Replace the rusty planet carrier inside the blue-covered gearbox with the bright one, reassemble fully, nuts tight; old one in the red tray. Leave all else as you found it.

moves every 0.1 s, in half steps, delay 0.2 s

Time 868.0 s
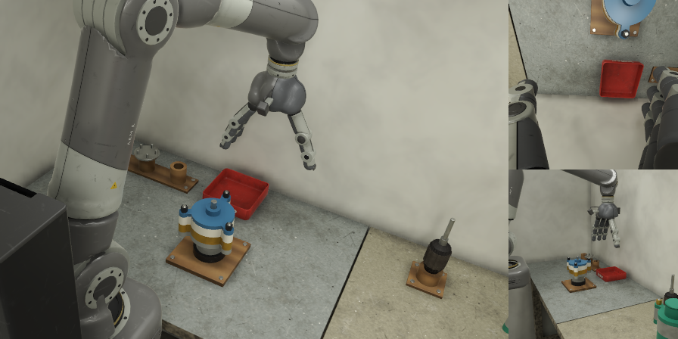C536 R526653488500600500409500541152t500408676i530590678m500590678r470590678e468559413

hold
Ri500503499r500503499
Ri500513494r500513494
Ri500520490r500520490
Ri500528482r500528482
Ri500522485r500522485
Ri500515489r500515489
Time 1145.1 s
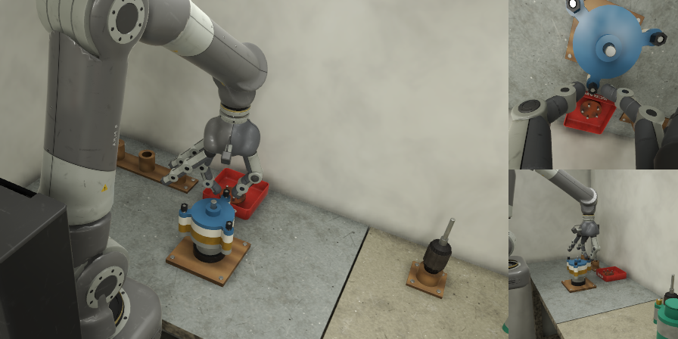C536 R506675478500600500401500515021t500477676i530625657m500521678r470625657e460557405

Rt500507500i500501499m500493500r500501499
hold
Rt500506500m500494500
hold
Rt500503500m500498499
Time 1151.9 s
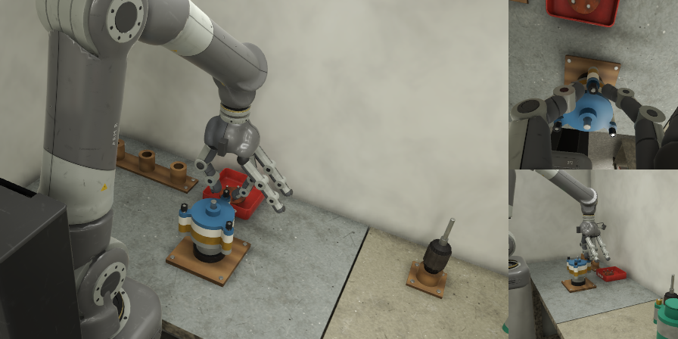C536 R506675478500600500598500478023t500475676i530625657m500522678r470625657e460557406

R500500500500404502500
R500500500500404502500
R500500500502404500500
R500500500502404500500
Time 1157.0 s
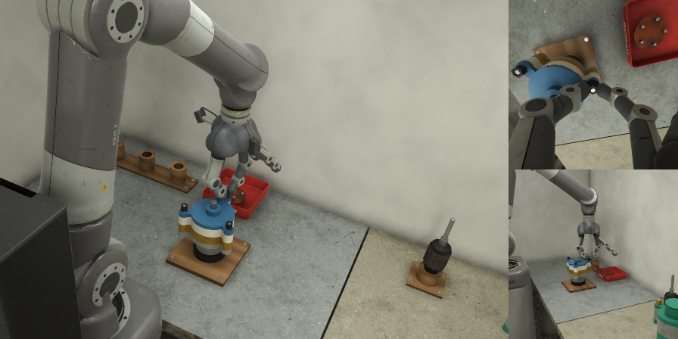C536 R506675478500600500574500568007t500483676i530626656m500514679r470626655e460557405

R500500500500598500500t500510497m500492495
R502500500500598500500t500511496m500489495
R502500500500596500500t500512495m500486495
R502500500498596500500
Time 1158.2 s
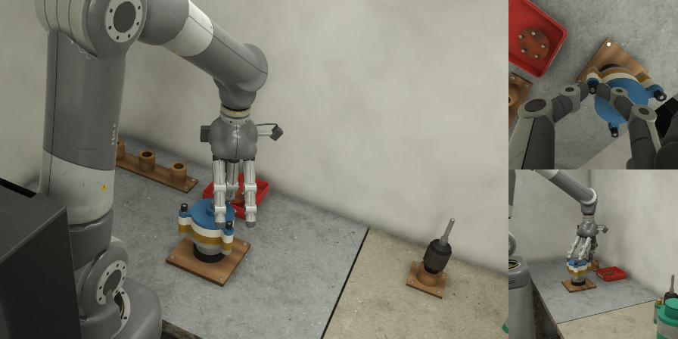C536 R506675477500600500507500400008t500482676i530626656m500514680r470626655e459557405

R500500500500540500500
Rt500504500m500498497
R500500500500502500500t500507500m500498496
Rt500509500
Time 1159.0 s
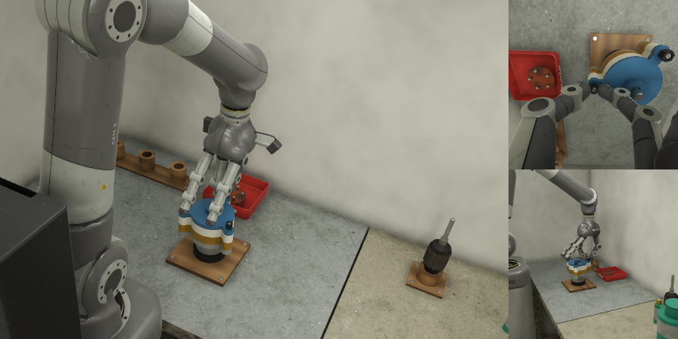C536 R506675478500600500457500410008t500485678i530626656m500516677r470626655e459557406

R500502498500428500500t500495499m500502501
R500500498500408500500t500495499m500504500
R500500500500406500500t500492499m500506500r500499501
R500500500500406500500t500495499i500499501
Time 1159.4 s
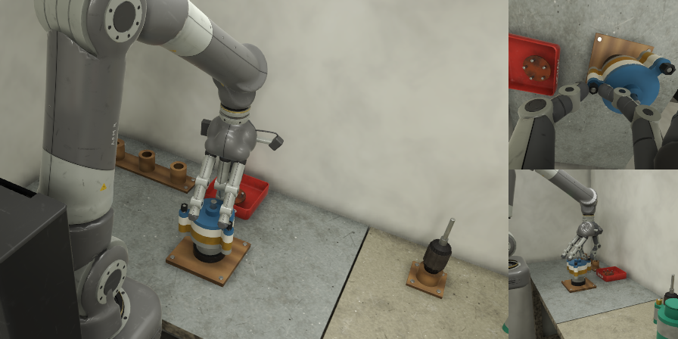C536 R506675478500600500483500401013t500481677i530626656m500517679r470626655e459557406

R500500500500404500500m500503500
R500498500500404500500r500499501
R500498500500404500500
R500500500500402500500
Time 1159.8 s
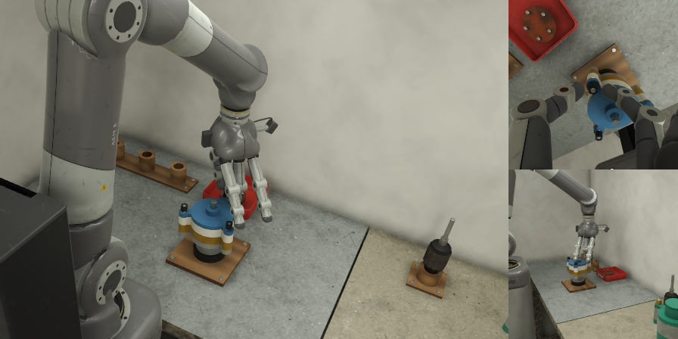C536 R506675478500600500553500415024t500475676i530626656m500523679r470626656e460557405

R500500500500402500500
R500500500500404500500
R500500500500404500500
R500500500500404500500
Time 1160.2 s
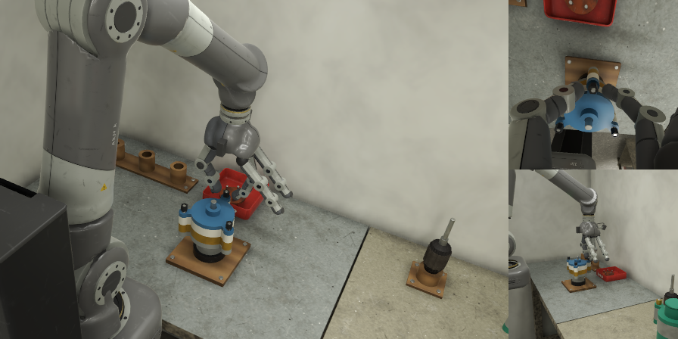C536 R506675478500600500597500474024t500475676i530625657m500523679r470625657e460557405

R500500500500404500500
R500500500500404500500
R500500500500404500500
R500500500500404500500
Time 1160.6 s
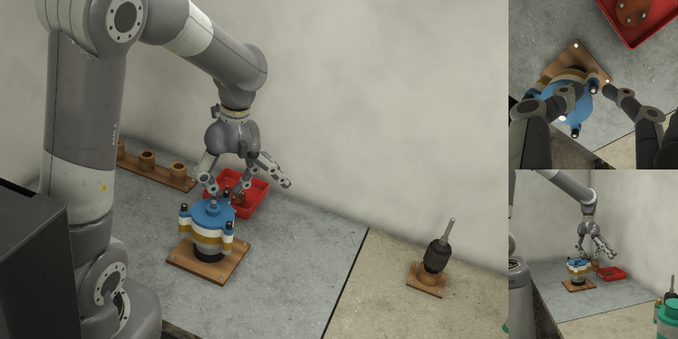C536 R506675478500600500589500546024t500475676i530625657m500523679r470625657e460557405

R500500500500404500500
R500500500500404500500
R500500500500404500500
R500500500500402500500
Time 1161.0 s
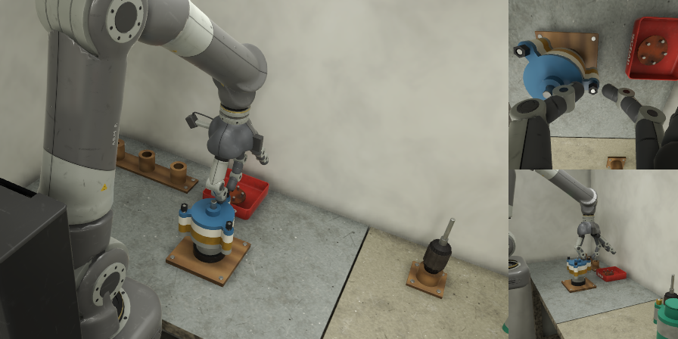C536 R506675478500600500534500594024t500475676i530625657m500523679r470625657e460557405

R500500500500402500500
R502500498500404500500
R502500498500404500500
R500500500500404500500
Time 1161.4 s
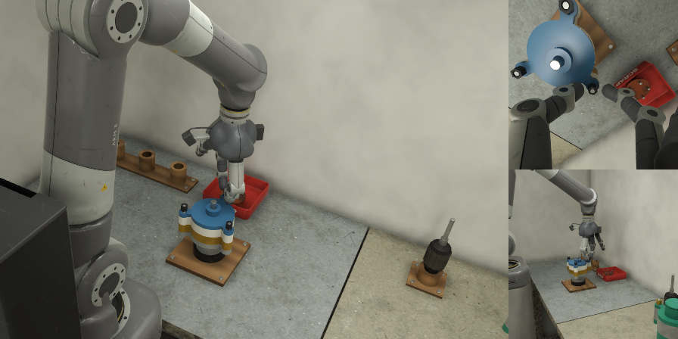C536 R506675478500600500461500592024t500475676i530625657m500523679r470625657e460557405

R498500502500404500500
R500500500500404500500
R500500500500406500500
R500500500500422500500
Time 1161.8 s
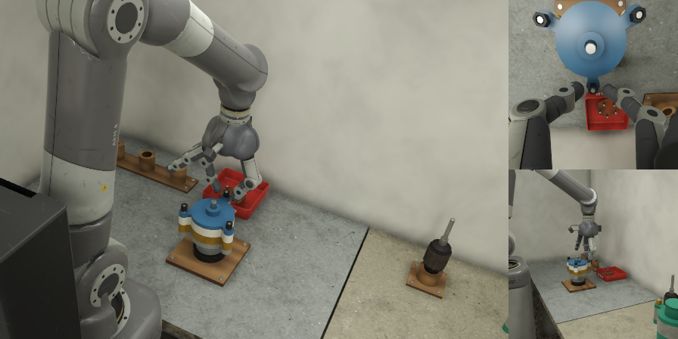C536 R506675478500600500409500541024t500475676i530625657m500523679r470625657e460557405

R500500500500458500500
hold
hold
Rt500506500i500501499m500494499r500501499
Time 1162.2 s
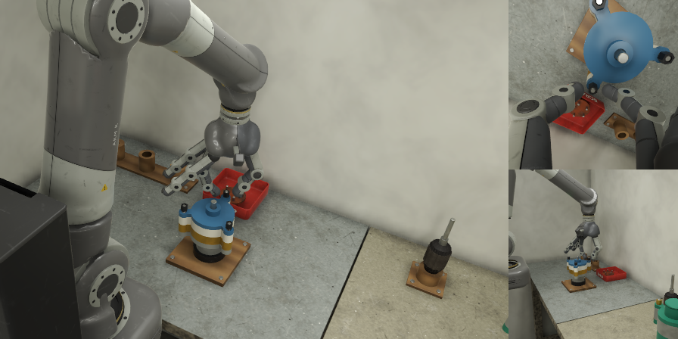C536 R506675478500600500401500488024t500475676i530625657m500523679r470625657e460557405

Rt500510500m500490499
Rt500510500
Rm500494500
Rt500505500m500496500
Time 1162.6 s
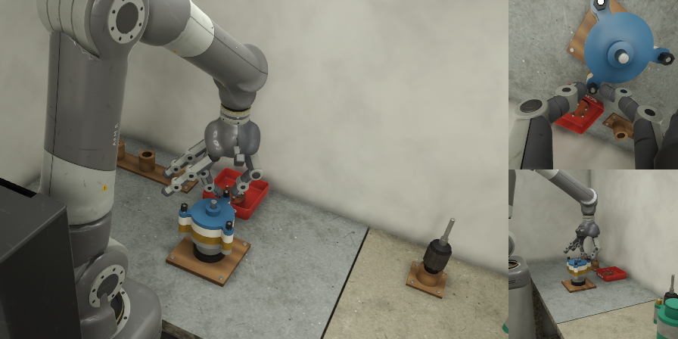C536 R506675478500600500401500488013t500480676i530626656m500517678r470626656e460557405

Rt500507499m500493500
R500500500t500509499m500491499
Rt500511498m500488498
Rt500513496m500486495
Rt500513494m500484493
hold
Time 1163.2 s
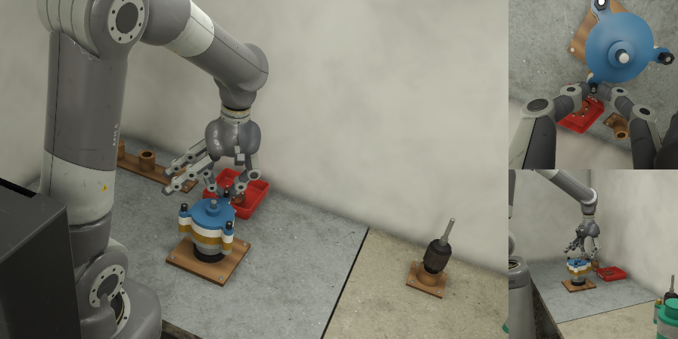C536 R506675478500600500401500488008t500484678i530626656m500515680r470626656e460557405

hold
R498500500500518500500
R498500500500542500500
R498500500498564500500
R498500500498582500500
R498500500500592500500
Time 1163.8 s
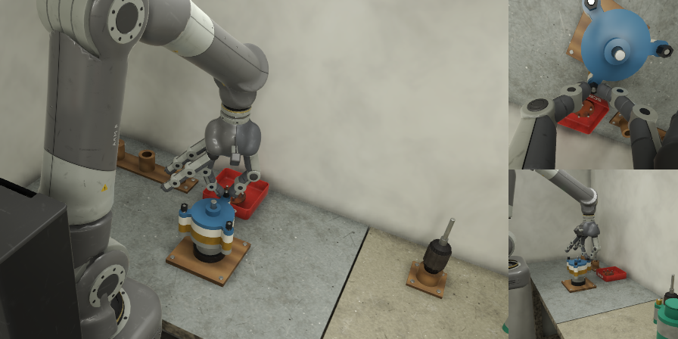C536 R506675478500600500400500503007t500484677i530626656m500515680r470626656e460557405

R498500500500596500500
R500500500500598500500
R500500502500600500500
R498500502500598500500
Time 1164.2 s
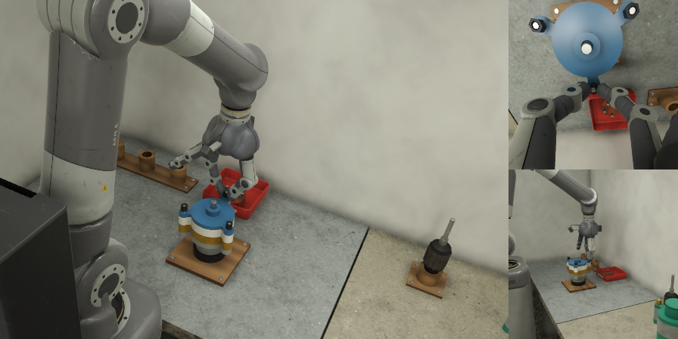C536 R506675477500600500423500564007t500484677i530626656m500515680r470626656e460557405

R500500500500596500500
R500500500500598500500
R500500502500598500500
R500500502500598500500
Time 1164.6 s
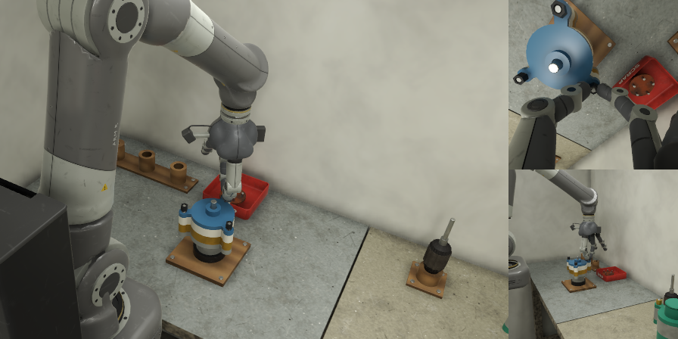C536 R506675477500600500488500599007t500484677i530626656m500515680r470626656e460557405

R500500502500596498500
R500500500500596498500
R502500500500598500500
R502500500500598500500
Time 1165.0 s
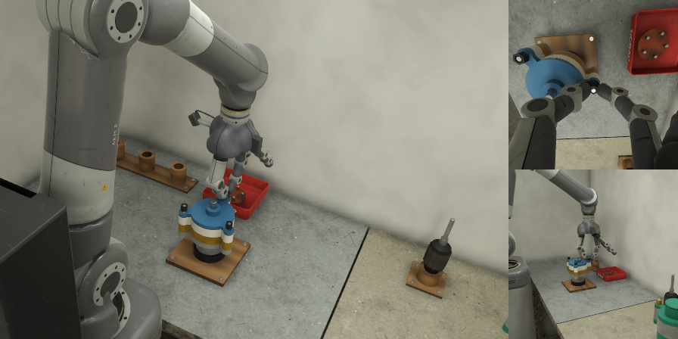C536 R506675477500600500559500581007t500484677i530626656m500515680r470626656e460557405

R502498500500596500500
R502498500500598500500
R502500500500598500500
R502500500500596500500
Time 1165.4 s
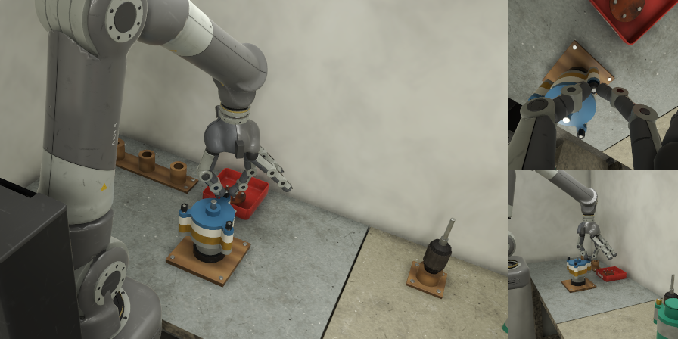C536 R506675478500600500600500509007t500484677i530626656m500515680r470626656e460557406

R502500500500596500500
R502500500500598500500
R500498498500598500500
R500498498500596500500
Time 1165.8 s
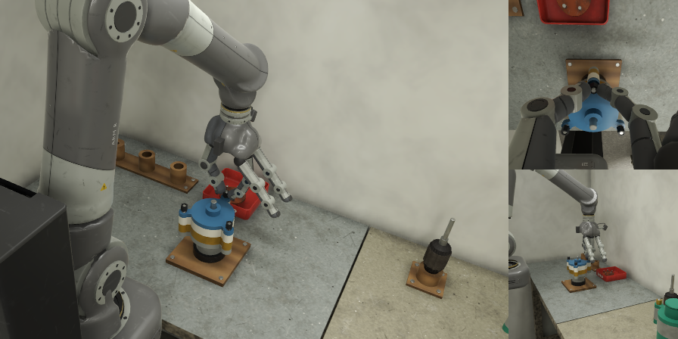C536 R506675478499600500585500447007t500484677i530626656m500515680r470626656e460557406

R500500498498596500500
R500500498498598500500
R500500498500596500500
R500500498500584500500
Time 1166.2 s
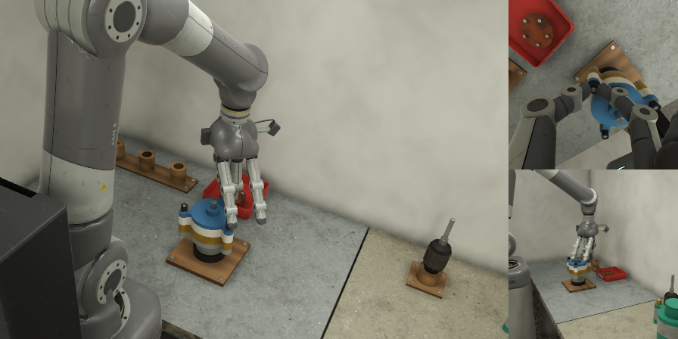C536 R506675478500600500526500403007t500484677i530626656m500515680r470626656e459557406

R500500498500568500500
R500500498500540500500
Rt500501498m500496497
Rt500502498m500494496
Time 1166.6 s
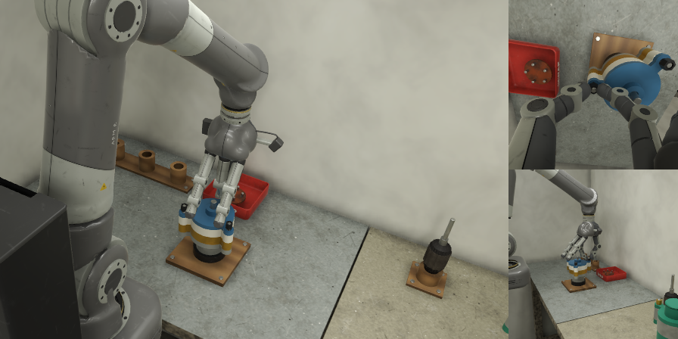C536 R506675478500600500463500407007t500484677i530626656m500515680r470626656e459557406

Rt500503497m500493495
R500498500500500500500
Rt500502499m500497499
R500498500500498500500t500500501m500501502
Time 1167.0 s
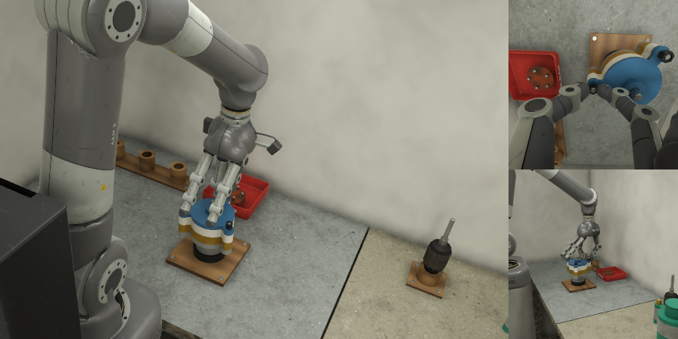C536 R506675477500600500457500410008t500483676i530626656m500515678r470626656e459557406

R500498500500466500500t500498501m500503502
R500500500500426500500t500497501m500504501
R500500500500408500500t500496500m500504500
R500500500500406500500t500492499m500506499
R500500500500406500500t500494499i500499501r500499501
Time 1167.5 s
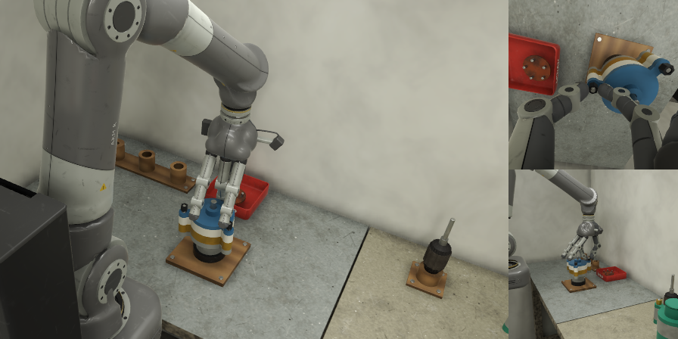C536 R506675478500600500483500401013t500481677i530626656m500517679r470626656e459557406

R500500500500404500500t500496499m500503499
R500500500500404500500t500499500
R500500500500404500500
R500500500500404500500
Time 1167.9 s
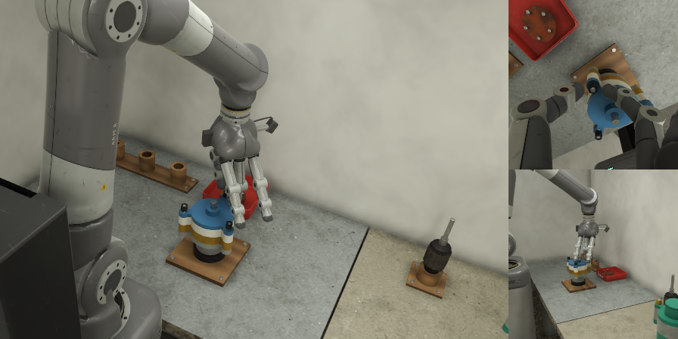C536 R506675478500600500554500416024t500475676i530626656m500523678r470625656e460557406

R500500500500404500500
R500500500500402500500
R500500500500402500500
R500500500500404500500
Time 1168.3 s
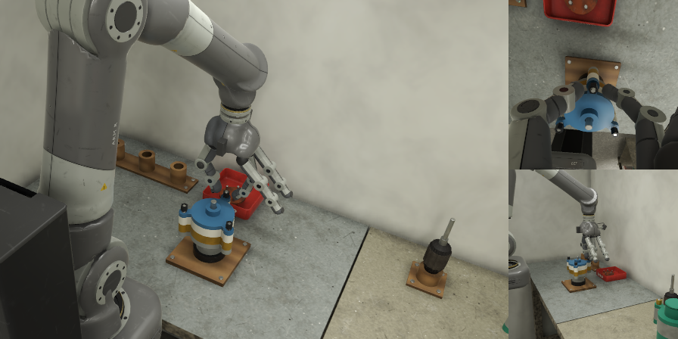C536 R506675478500600500597500474024t500475676i530625657m500523678r470625657e460557406

R500500500500404500500
R500498500500404502500
R500498498500404502500
R500500500500404500500
